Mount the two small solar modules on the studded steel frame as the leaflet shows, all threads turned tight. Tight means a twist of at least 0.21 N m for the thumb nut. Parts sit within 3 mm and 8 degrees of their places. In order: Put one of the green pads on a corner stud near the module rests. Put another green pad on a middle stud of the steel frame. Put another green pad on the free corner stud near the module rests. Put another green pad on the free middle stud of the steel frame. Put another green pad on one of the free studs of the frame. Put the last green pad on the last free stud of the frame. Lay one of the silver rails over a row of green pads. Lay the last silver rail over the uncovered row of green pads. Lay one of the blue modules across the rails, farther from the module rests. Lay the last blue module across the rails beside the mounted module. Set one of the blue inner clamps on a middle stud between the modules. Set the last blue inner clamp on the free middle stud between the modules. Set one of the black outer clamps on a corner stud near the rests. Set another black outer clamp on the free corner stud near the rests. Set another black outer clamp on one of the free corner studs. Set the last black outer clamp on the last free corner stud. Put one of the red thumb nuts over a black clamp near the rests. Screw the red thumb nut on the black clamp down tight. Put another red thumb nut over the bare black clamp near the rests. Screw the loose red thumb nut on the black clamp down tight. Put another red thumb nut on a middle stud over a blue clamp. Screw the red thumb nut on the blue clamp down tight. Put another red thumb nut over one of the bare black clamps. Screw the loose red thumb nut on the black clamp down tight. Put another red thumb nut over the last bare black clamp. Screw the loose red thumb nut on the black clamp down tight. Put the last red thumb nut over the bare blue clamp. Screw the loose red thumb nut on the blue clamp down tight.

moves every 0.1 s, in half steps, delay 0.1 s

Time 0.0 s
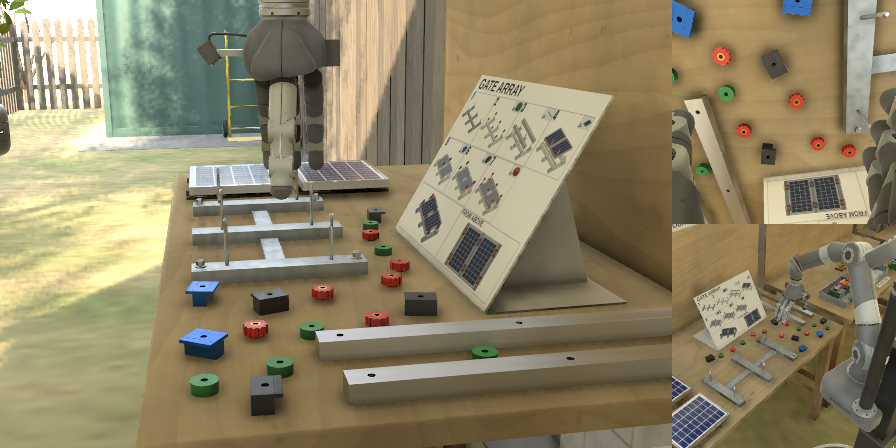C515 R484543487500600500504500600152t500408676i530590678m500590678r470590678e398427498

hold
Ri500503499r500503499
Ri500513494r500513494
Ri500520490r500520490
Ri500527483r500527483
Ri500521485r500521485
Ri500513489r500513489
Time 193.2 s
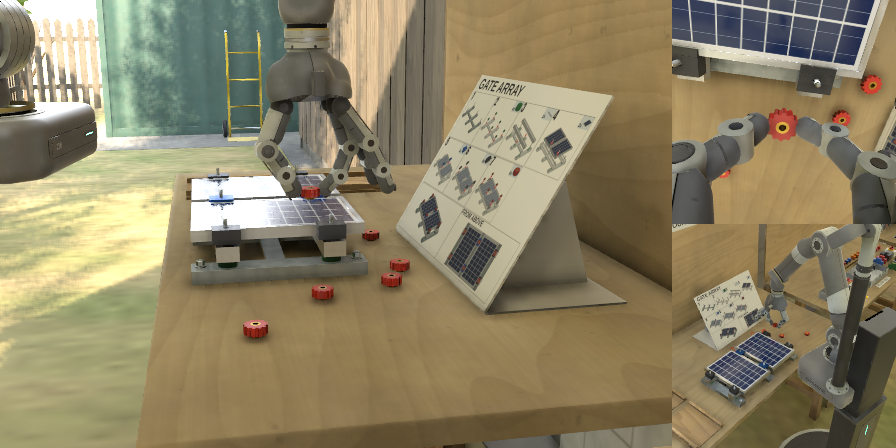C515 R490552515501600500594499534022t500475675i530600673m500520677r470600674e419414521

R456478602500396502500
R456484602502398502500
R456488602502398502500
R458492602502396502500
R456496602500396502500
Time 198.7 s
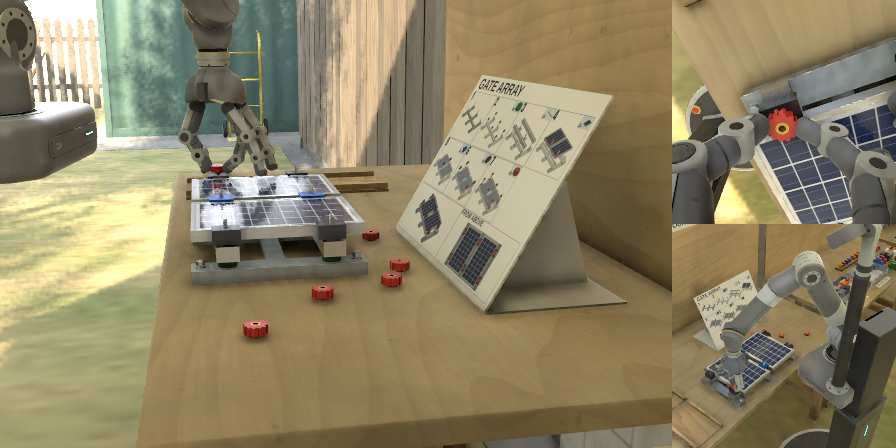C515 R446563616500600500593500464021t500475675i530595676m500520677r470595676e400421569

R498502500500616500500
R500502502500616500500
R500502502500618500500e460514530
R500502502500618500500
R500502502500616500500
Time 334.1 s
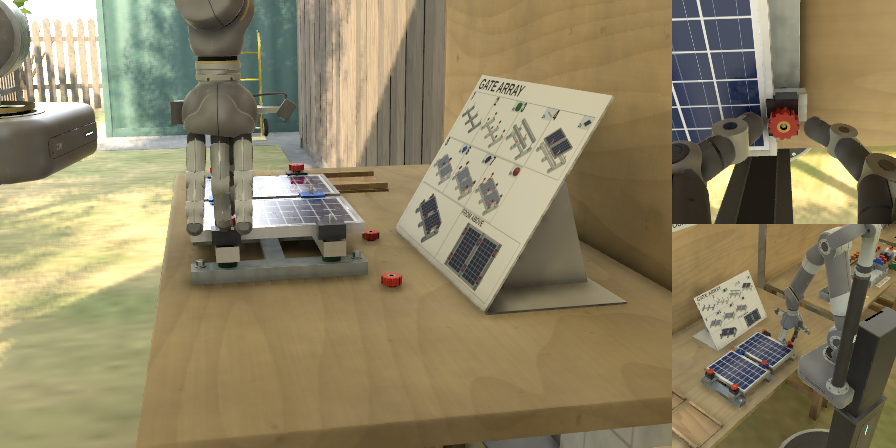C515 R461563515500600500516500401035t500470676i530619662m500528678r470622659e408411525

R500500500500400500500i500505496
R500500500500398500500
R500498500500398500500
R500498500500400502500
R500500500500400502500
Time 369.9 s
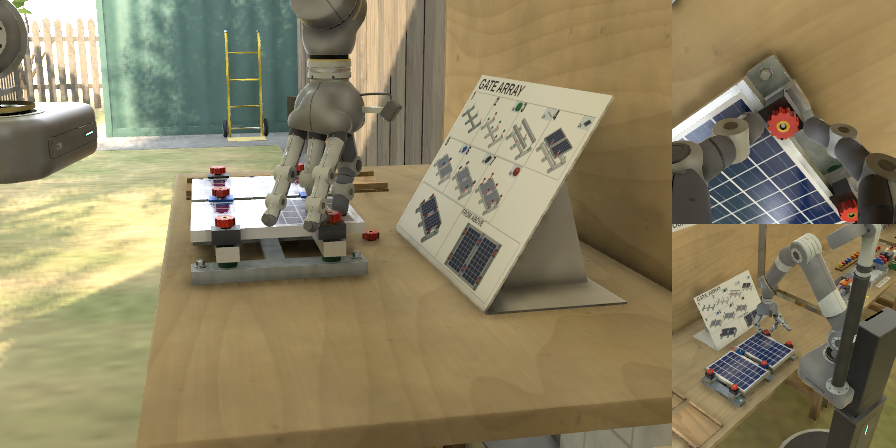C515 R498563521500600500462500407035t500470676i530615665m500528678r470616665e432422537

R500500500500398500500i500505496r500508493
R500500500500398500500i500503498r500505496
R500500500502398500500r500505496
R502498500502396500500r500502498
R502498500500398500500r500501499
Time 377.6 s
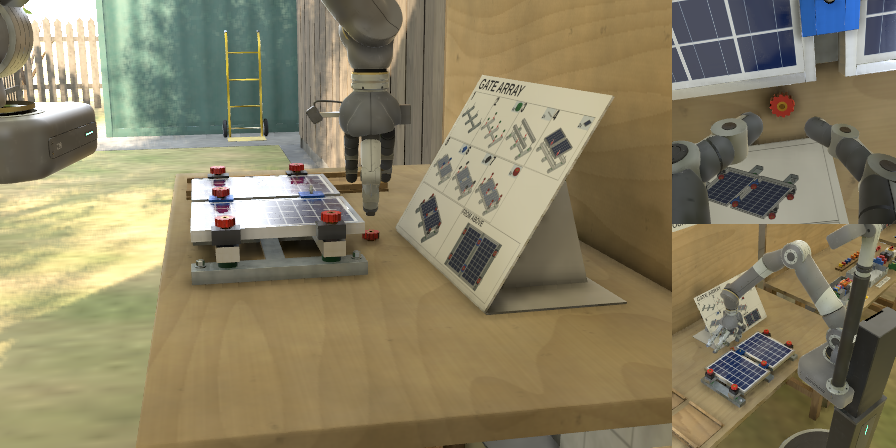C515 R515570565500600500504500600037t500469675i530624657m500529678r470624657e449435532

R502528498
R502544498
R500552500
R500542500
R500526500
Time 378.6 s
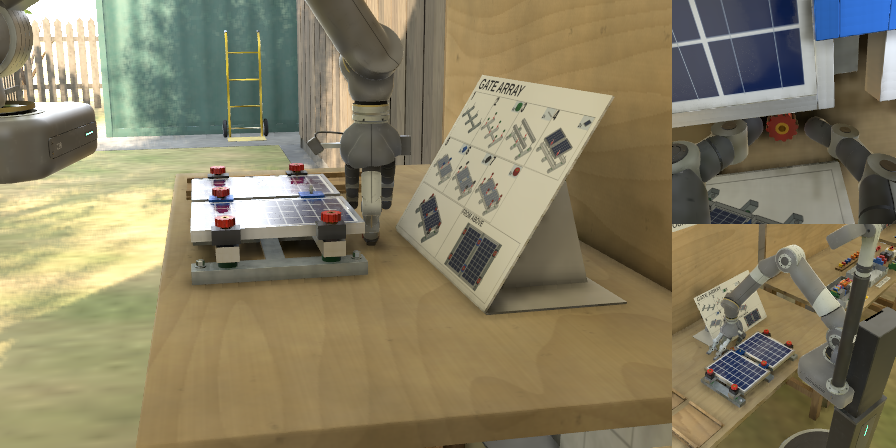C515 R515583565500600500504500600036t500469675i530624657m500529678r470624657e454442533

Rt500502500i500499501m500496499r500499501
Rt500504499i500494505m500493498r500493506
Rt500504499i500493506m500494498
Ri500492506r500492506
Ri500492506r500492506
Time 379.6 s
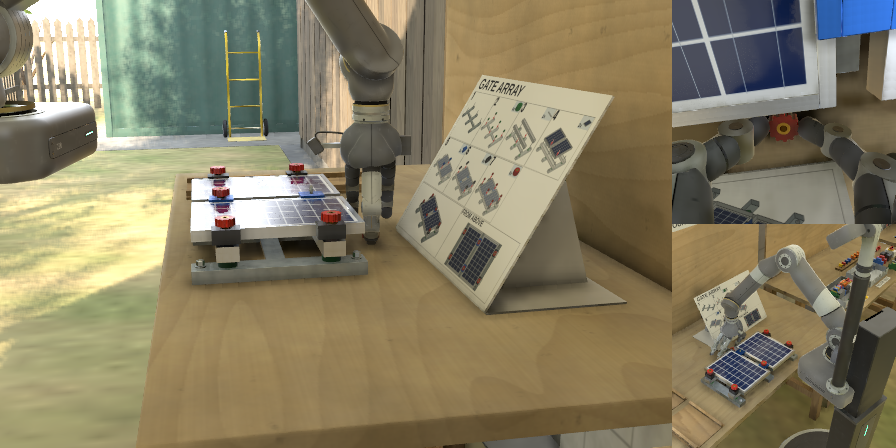C515 R515582564500600500504500600024t500475675i530607670m500522677r470606670e454442533

R500464500i500498501r500494503
R498442502500496500500i500498501
R490414503498478500500
R477400505498454502500
R465418508500426502500i500498501
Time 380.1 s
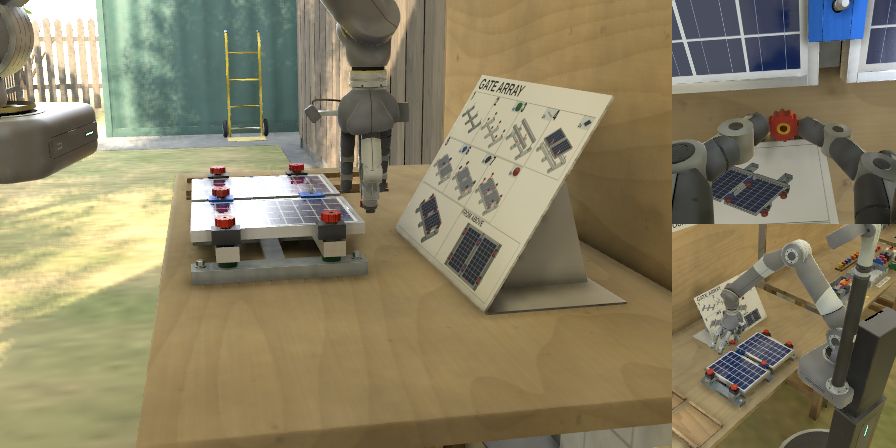C515 R514566565501600500492500600024t500475675i530603673m500522677r470600673e448434531

R456446511500406502500
R454468513500398502500
R452482513500398502500
R452490513500398500500
R454496513500398500500i500498501
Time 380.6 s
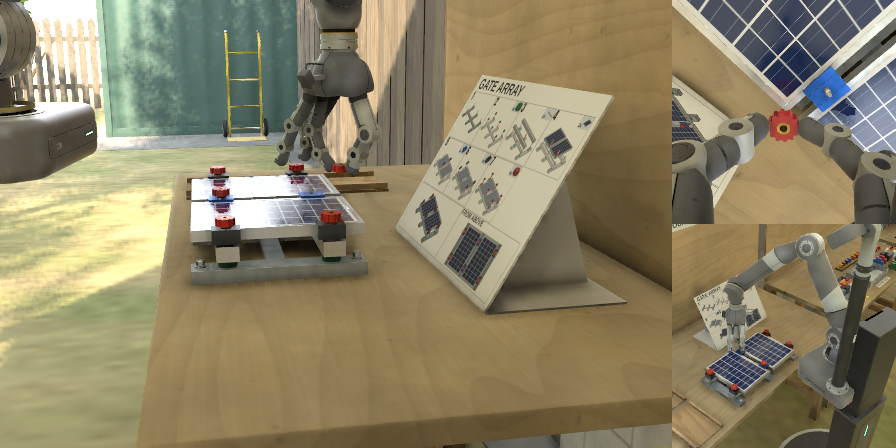C515 R501555568500600500416500555024t500475675i530602673m500522677r470600673e438425524

R454502513500402502500
R458506511500412502500
R469506509500434500500
R481504504500460500500
R492502503500482502500
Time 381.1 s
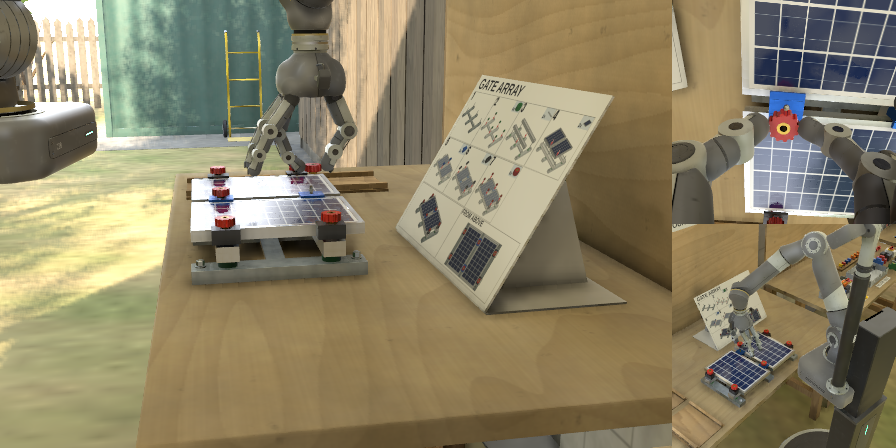C515 R491555571501600500402501479024t500475675i530600674m500522677r470600673e435423519

hold
hold
hold
R500514498
R502526498
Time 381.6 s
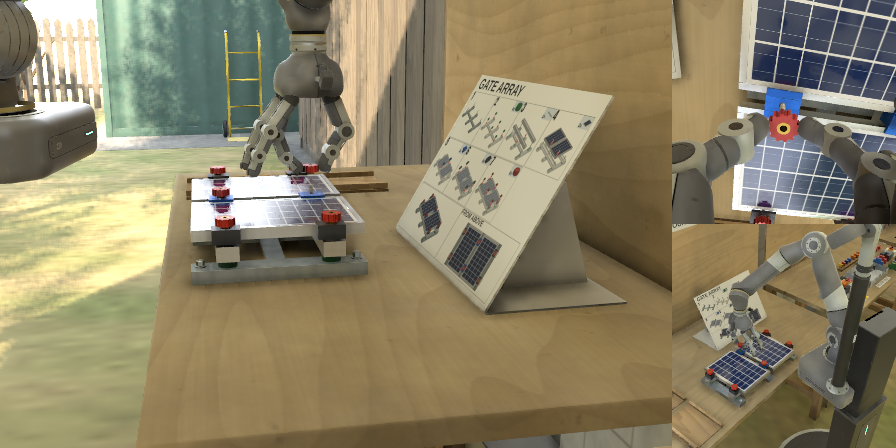C515 R490556571500600500403500474024t500475675i530600674m500522677r470600673e435424518

R502528500
R500524500
R498520500
R498516500
R500510500
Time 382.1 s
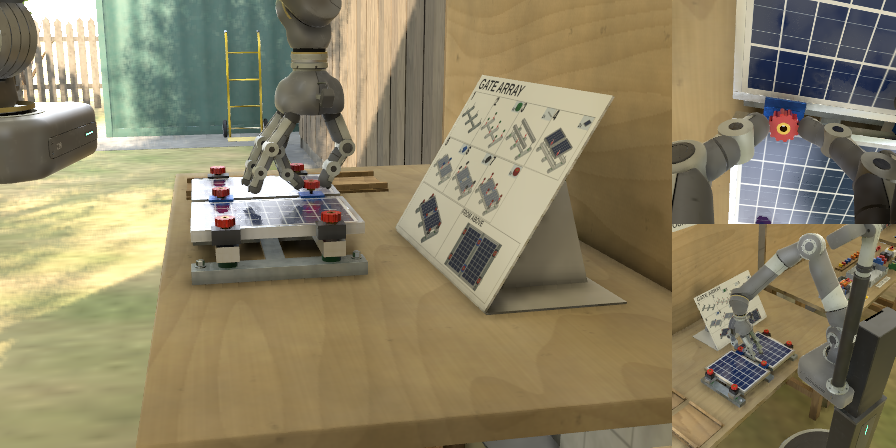C515 R490563571500600500403500474024t500475675i530600674m500522677r470600673e440427519

Rt500504499m500495499
hold
hold
R498502500500524500500t500506498i500499500m500492498r500498501
R498502500500552500500i500497501m500491498r500497502
R498502500500580500500t500507498i500496501r500496502
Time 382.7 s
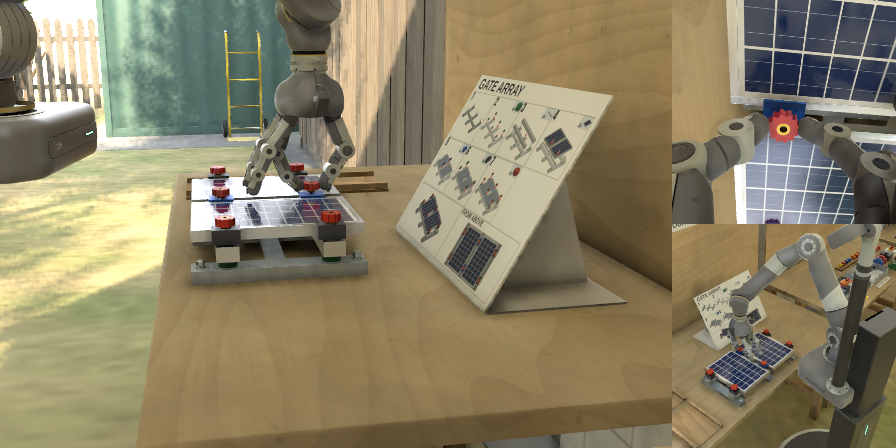C515 R490563571500600500401500487023t500475675i530599674m500522677r470600674e440427520

R498502500500602500500i500497501r500496502
R498502500500610500500i500498501
R500502500500610500500
R500502500500612500500
R500502500500612500500
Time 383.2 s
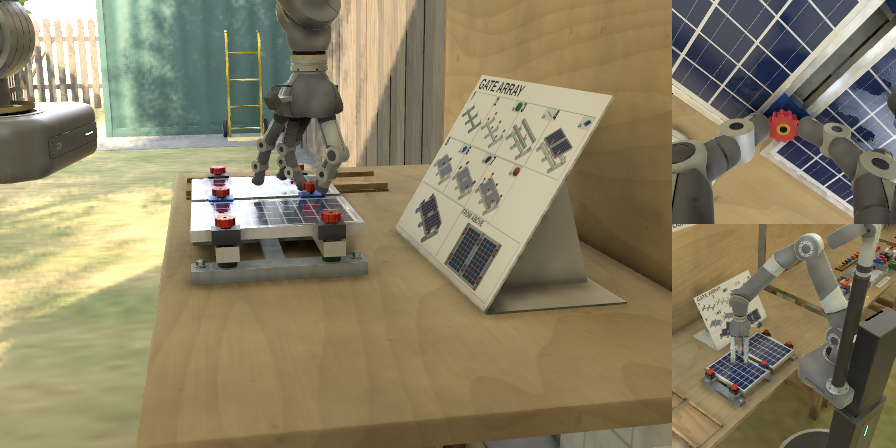C515 R490563571500600500433500575023t500475675i530595676m500521677r470596676e436424527

R500502500500610500500
R500502500500610500500
R500502500500612500500
R500502500500612500500
R500502500500610500500
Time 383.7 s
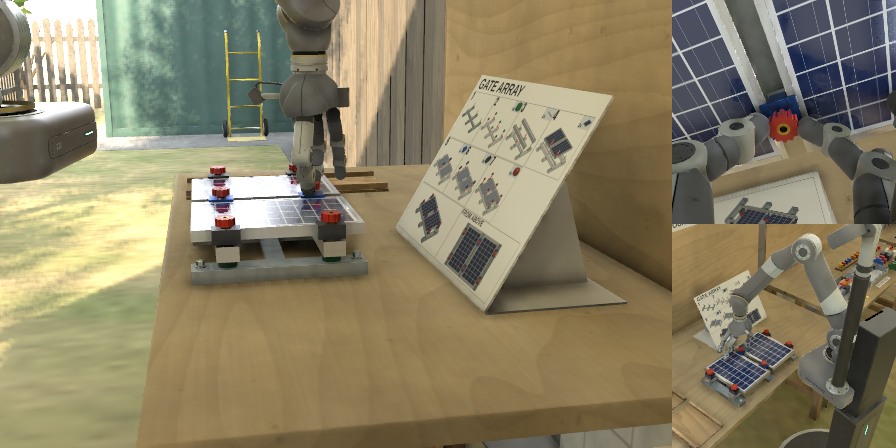C515 R491563571500600500533500594023t500475675i530595676m500522677r470595676e433423535

R500502500500610500500
R500502500500612500500
R500502500500612500500
R500502500500610500500
R500500500500612500500
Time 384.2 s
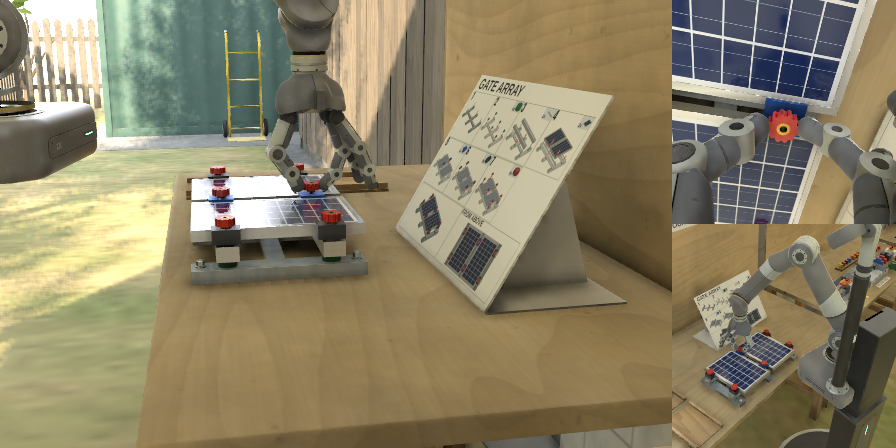C515 R491563571500600500598500518023t500475675i530595676m500521677r470595676e429422543

R500502500500612500500e484502536
R500502500500614500500
R500500500500614500500
R500502498500614500500
R498502498500614500500
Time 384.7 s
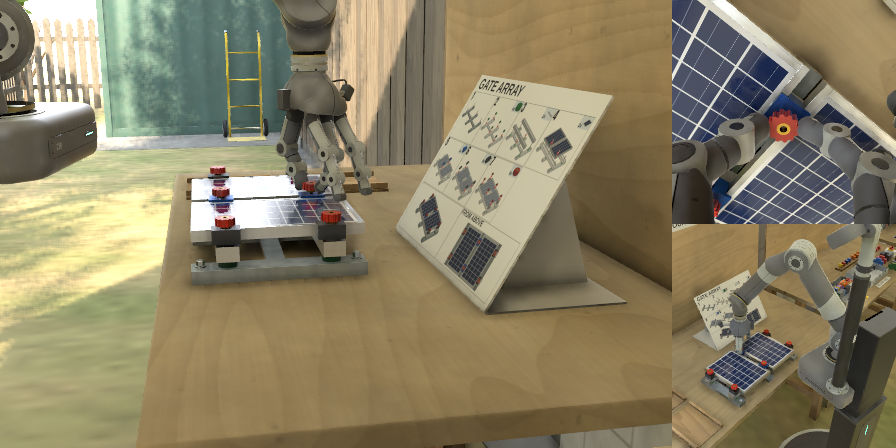C515 R490563571500600500561500421023t500475675i530595676m500521677r470595676e425423552

R498500500500616500500
R498502500500616500500
R498502500500616500500
R498500500500614500500
R498502500500614500500
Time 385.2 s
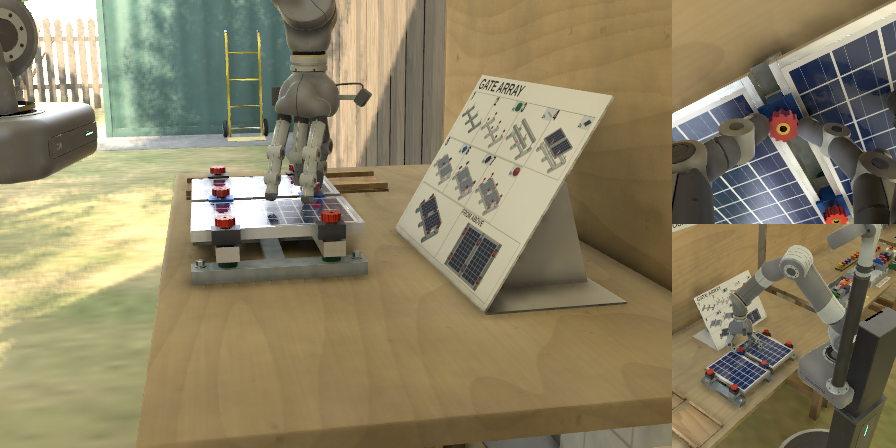C515 R490563571500600500455500411023t500475675i530595676m500521677r470595676e421425562

R498502500500608500500t500505499m500494499
R498498500500586500500t500501500m500499500
R500498500498550500500t500499500m500501500
R500498500498498500500t500498500m500503500
R500498498500450500500t500497500m500504500
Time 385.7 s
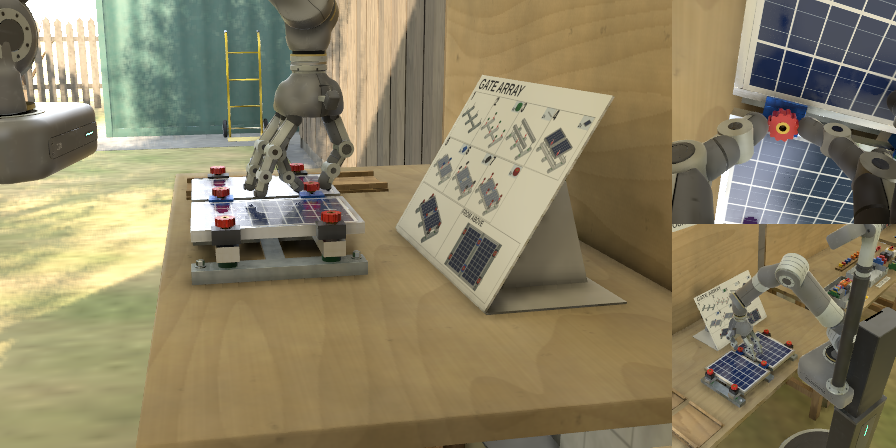C515 R490563571500600500407500464026t500474676i530595676m500523678r470595676e417428571

R500498498500414500500
R500500498500392500500i500510495m500503500r500510495
R500500500500386500500t500498500i500519489m500503500r500517491
R502500500500386500500i500520488r500519488
R502498500500384500500i500518488r500515489
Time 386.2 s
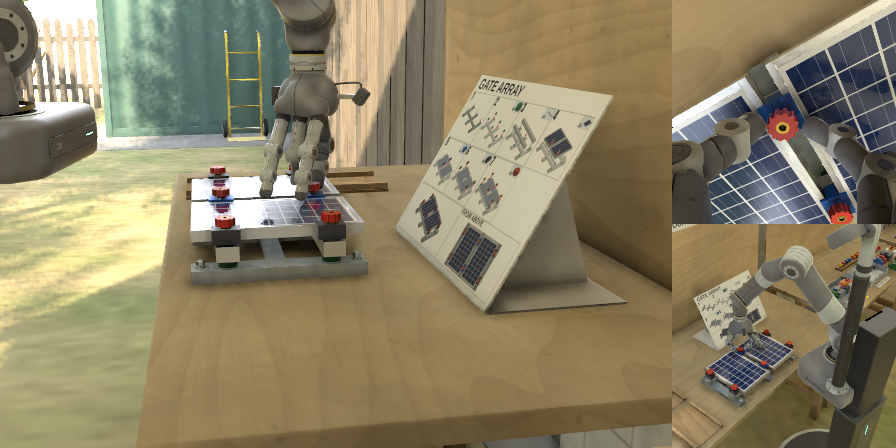C515 R490563571500600499471499404034t500471676i530608669m500527678r470608670e420425562

R500498500502384502500t500499500i500511492r500513490
R500500500500386502500i500507494r500509493
R502500498500386500500r500505496
R500500500500386500500i500504496r500502498
R500500500500388500500
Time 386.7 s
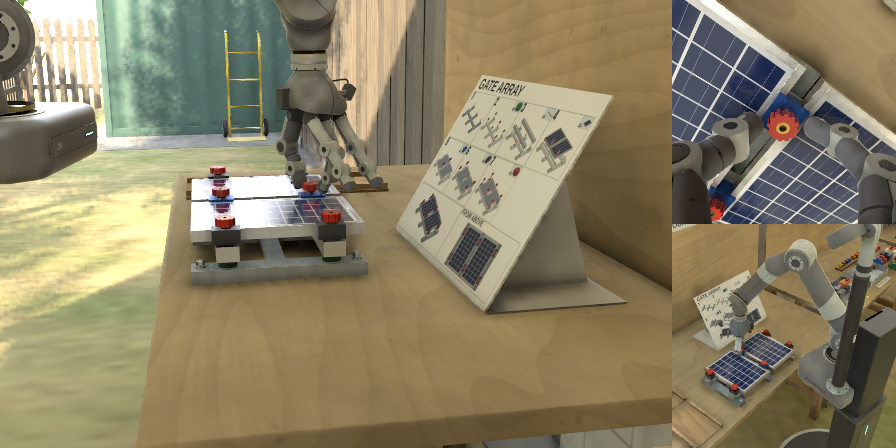C515 R491563571500600499574499432035t500470676i530621661m500528678r470623658e425423552

R500500500500388502500
R500500500500390502500
R500500502502392500500
R500500500502392500500
R500498500500392500500
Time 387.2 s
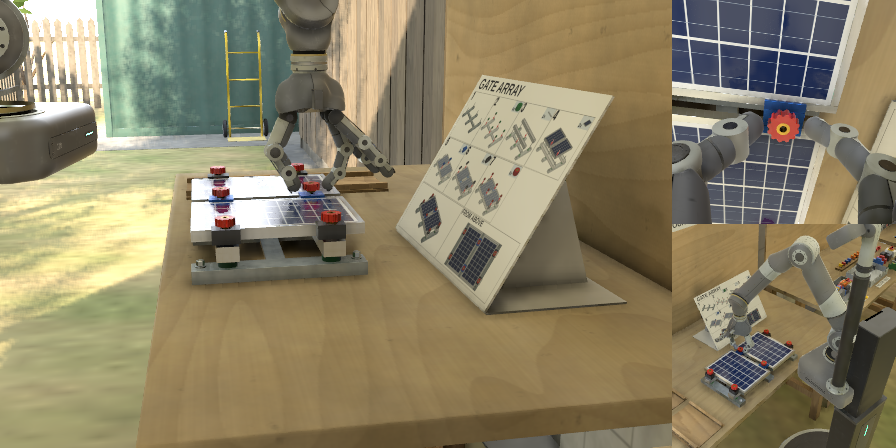C515 R491563571500600500595500533035t500469676i530621660m500528678r470624657e428422544

R500500500500390500500
R498500500500390500500
R498500500500392500500
R500500500500392500500
R500500500498392500500
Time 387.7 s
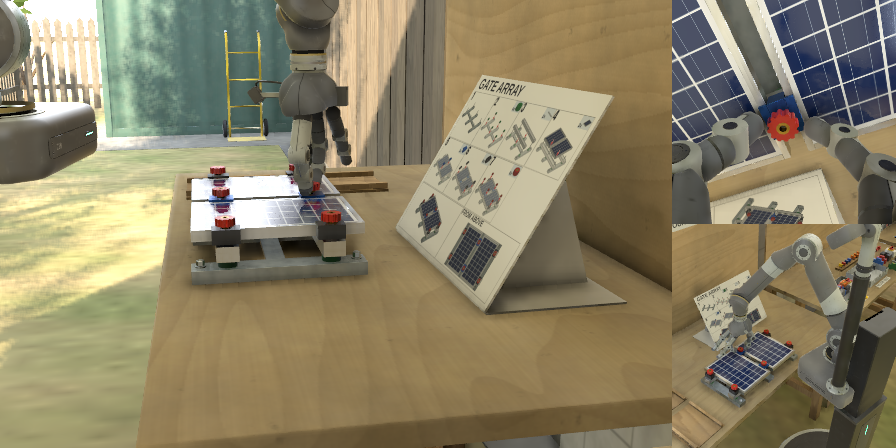C515 R490563571500600500517500598035t500469676i530621660m500528678r470624657e432422535

R498500500498392500500
R498500500500390502500
R500500498500390502500
R500500498500392500500e511506477
R498502500500392500500t500505500i500504497m500492500
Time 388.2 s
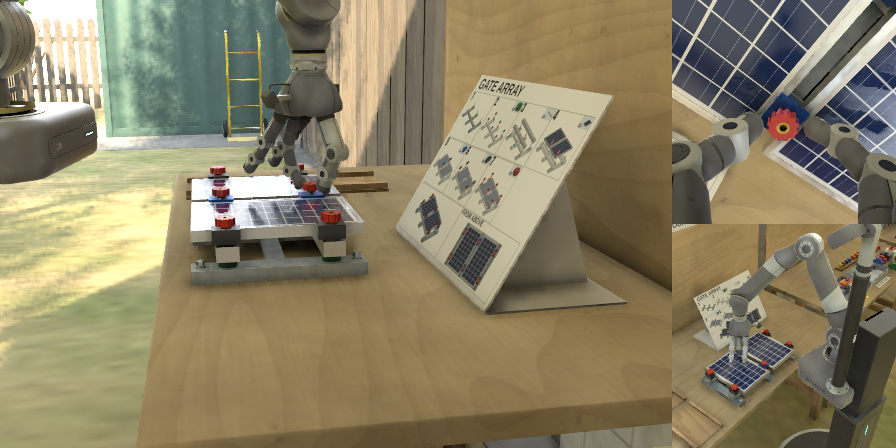C515 R490563571500600500422500563035t500469676i530621660m500528678r470624657e436424527

R498502500500392500500m500490500
R502500498500402500500t500505500m500495500
R502500498500422500500t500505500m500496500
R500500500500448500500t500505500m500499500
R500500500500476500500t500502499i500499500m500495498
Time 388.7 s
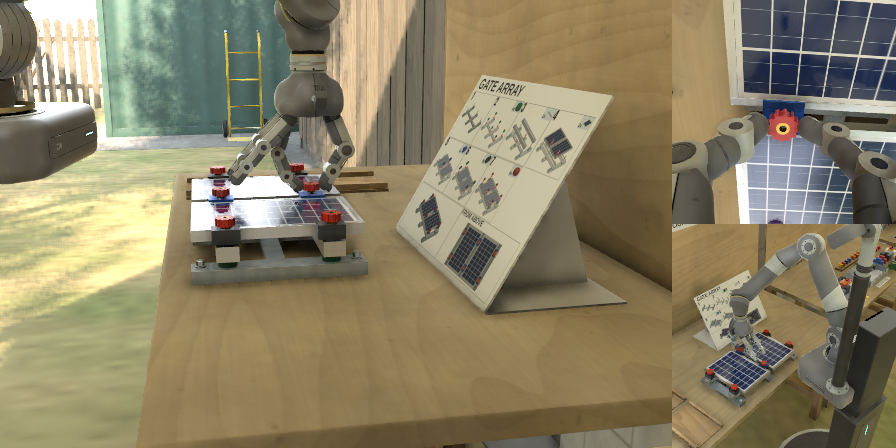C515 R490563571500600500402500479024t500475676i530625657m500522679r470624657e439426520

Rt500504498i500495504m500491497r500495504
R498500500t500507497i500493506m500486495r500493506
Ri500492506m500487496r500492506
R500500500500512500500i500492506r500492506
R500500500500536500500t500508498i500492506r500492506
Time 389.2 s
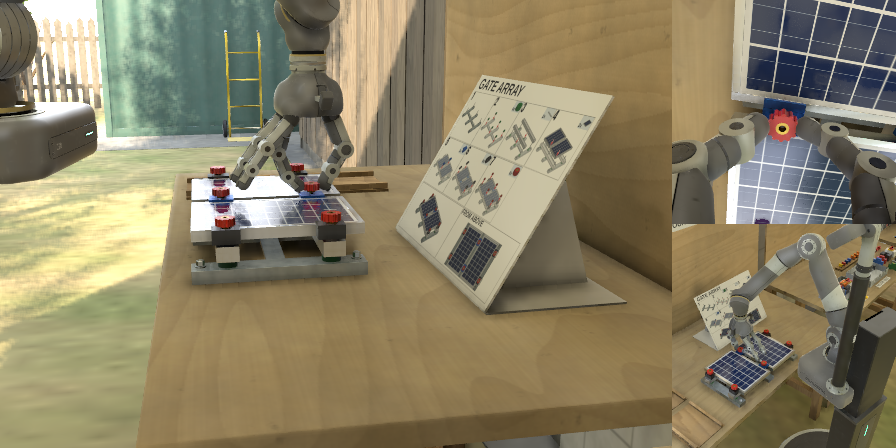C515 R490563571500600500403500475022t500475676i530616664m500520678r470617663e439427519

R500500500500562500500i500492505r500492505
R500500500500588500500i500492505r500492505
R500500500500606500500i500492505r500492505
R500502500500610500500i500492505r500492505
R500500500500610500500i500492504r500492504
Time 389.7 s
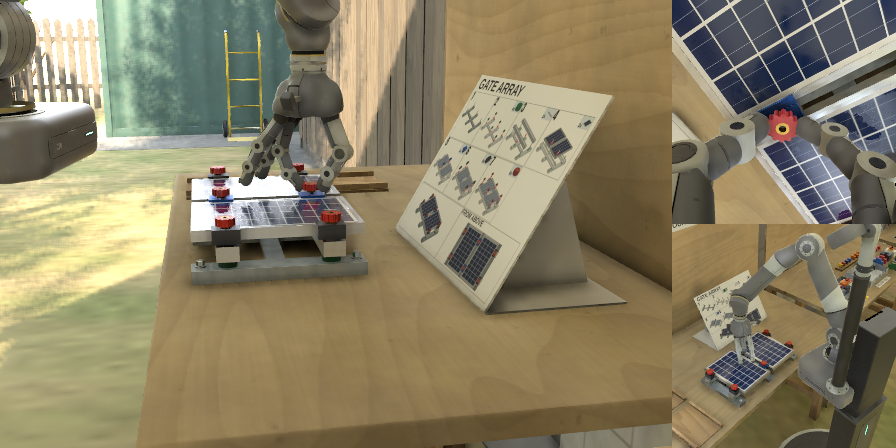C515 R490563571500600500413500549021t500475676i530604671m500520678r470605671e437425525

R500500500500610500500i500493504r500492504
R500502500500608500500i500494503r500494503
R500500500500608500500
R500500500500610500500
R500500500500610500500
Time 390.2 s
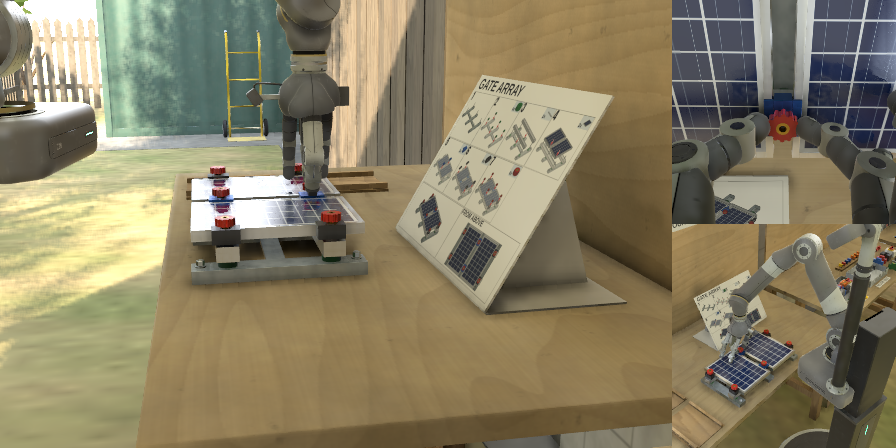C515 R490563571500600500500500600021t500476676i530595676m500520678r470595676e434423533

R500500500500608500500
R500500498500608500500
R500500498500610500500
R500500498500610500500
R500500498500610500500
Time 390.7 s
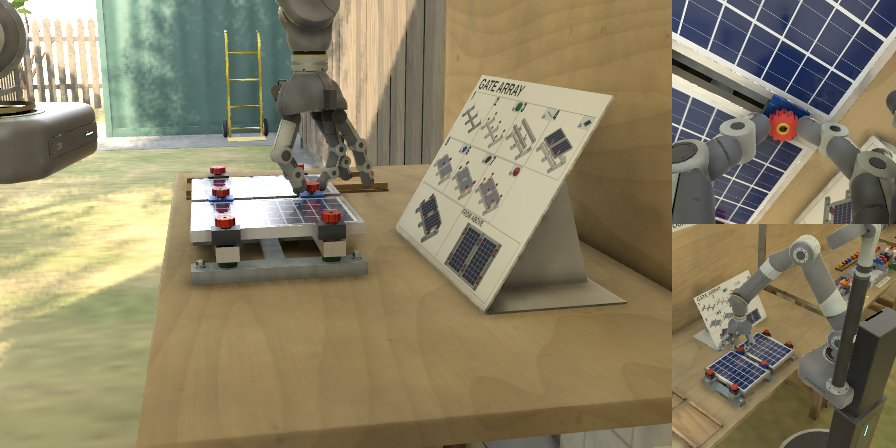C515 R491563571500600500587500548021t500476676i530595676m500520678r470595676e430422540

R500500500500608500500
R498500500500608500500e484500536
R498500498500610500500
R498500500498614500500
R498500500498616500500
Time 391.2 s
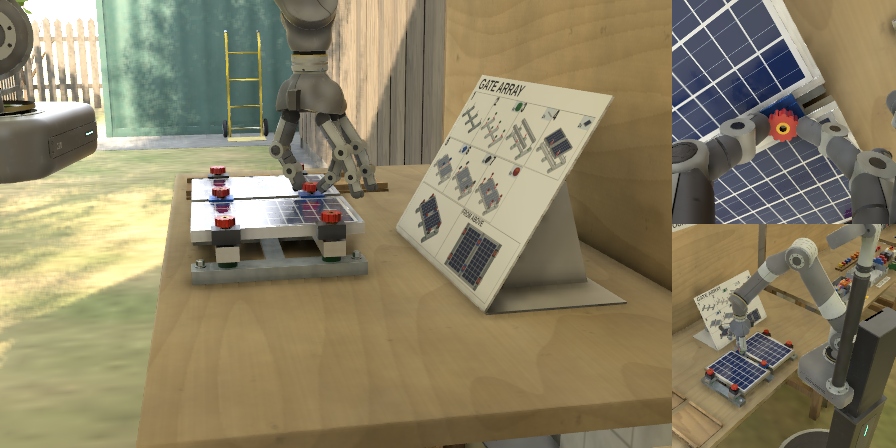C515 R491563571500600500585500447021t500476676i530595676m500520678r470595676e426422549

R498500500500614500500
R498500500500614500500
R498500500500614500500
R498500500500614498500
R498500500500614500500
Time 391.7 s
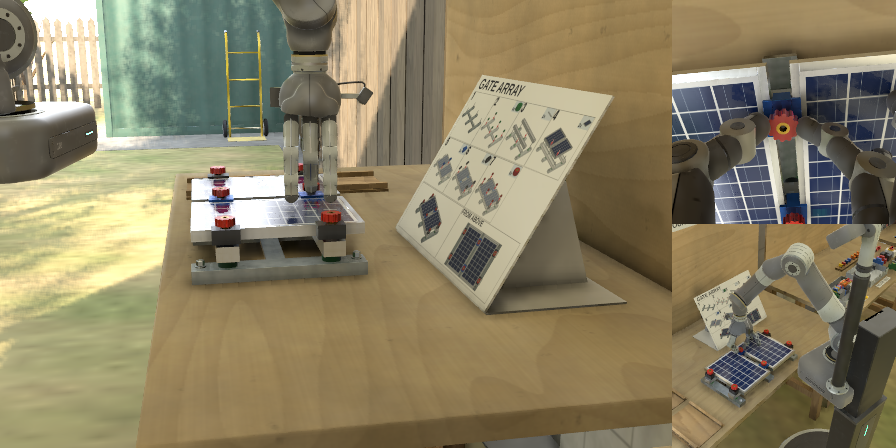C515 R490563571500600500489500401021t500476676i530595676m500520678r470595676e422424559

R498500500500614500500
R498500500500616500500t500507498m500489496
R498500500498600500500t500503499m500494498
R500498500498576500500t500499500m500501500
R500498500500530500500t500499500m500502500
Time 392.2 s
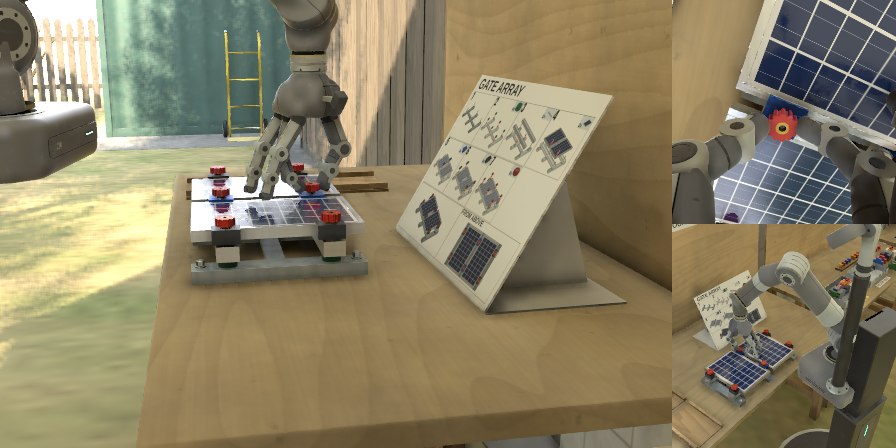C515 R490563571500600500409500458022t500475676i530595676m500520678r470595676e417427570

R500498500500478500500t500497500m500503500
R500498498500432500500t500496500m500504500
R500500498500402500500t500494500i500510495m500506500r500510495
R500500498500388500500t500496500i500517491r500519490
R500498500500384500500t500499500i500519489r500519488
